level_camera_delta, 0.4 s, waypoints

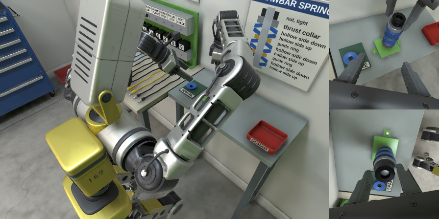R 183 512 678, 0 100 0, -46 0 -89, 46. L 55 500 677, 70 70 10, 13 0 -99, 68. Base. Camera 676, -5 72 69, 100 7 0

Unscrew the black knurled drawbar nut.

R501499500500597500501 L500500500 B500500500
